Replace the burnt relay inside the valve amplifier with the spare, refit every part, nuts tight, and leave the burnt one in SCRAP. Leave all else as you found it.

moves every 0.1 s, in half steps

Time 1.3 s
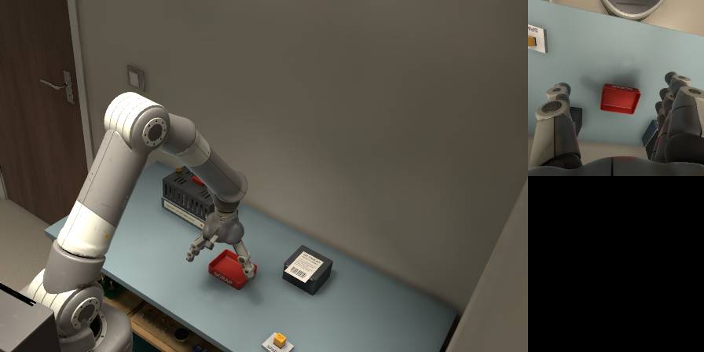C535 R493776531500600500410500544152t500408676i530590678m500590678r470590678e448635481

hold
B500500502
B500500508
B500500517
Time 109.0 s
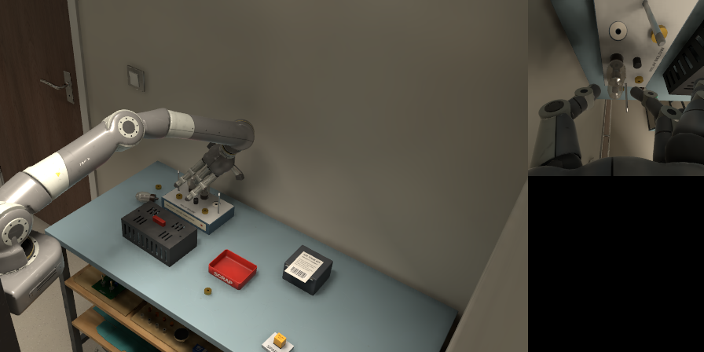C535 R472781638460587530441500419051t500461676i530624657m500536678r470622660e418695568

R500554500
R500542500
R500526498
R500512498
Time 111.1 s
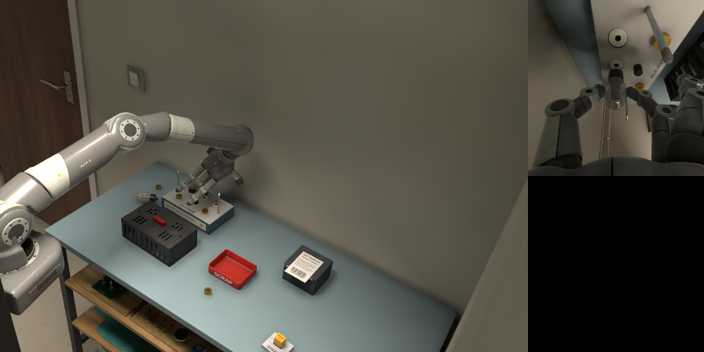C535 R471783637461587529441500419033t500470676i530605671m500526678r470608670e417695568

R456434494489494476500t500517494i500492504m500473489
R439450490484492466500t500519493i500494503m500470488
R429468487483490461500i500495502r500502499
R427484486481490461500i500496502
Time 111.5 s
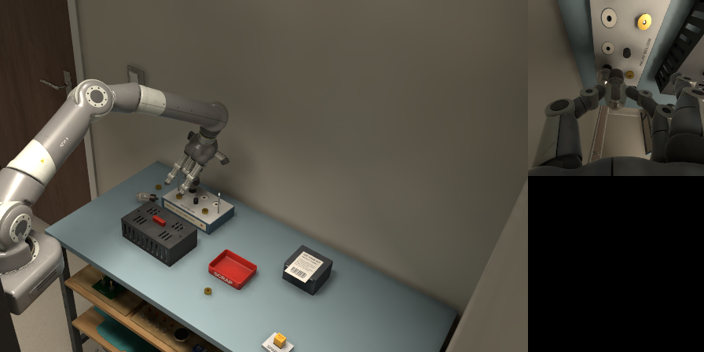C535 R460772635480596520447506416033t500470675i530597675m500527678r470606672e393675574

R429494487479488459500
R427500486477488459500
R423504486477490459500
R423510486477490459500
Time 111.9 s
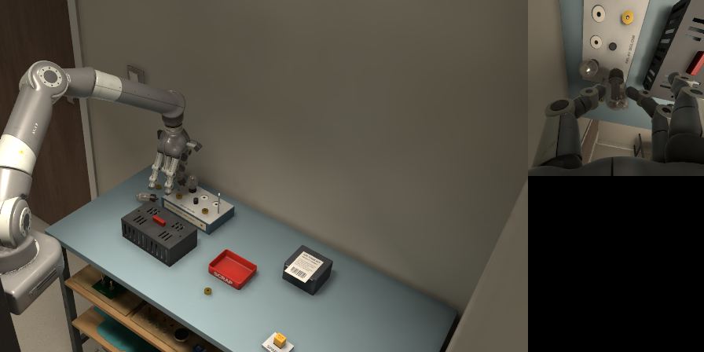C535 R445772632509599505456509411033t500470675i530594677m500527678r470606672e362668576

R423516486473488458500
R421520488471488458500
R417526487472488456500
R416532483470488456500
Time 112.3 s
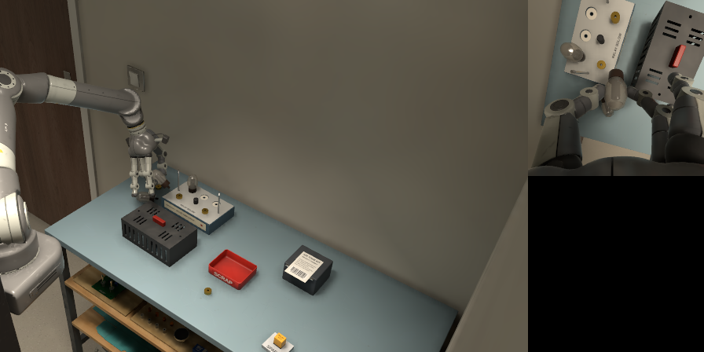C535 R428776628539592489466504406033t500470675i530594677m500527678r470606672e331678575

R416538483468490455500
R415546485468490453500
R415558485468490455500
R419572483467492457500
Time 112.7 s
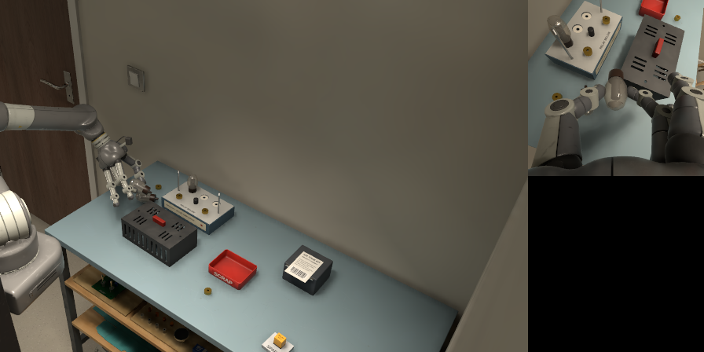C535 R410785624567570475473492404033t500470675i530594677m500527678r470606672e305704569

R431592485470494464500
R447600487476496471500
R473586492t500518494m500471488
R494562497497500496500t500516495m500473490e512556500
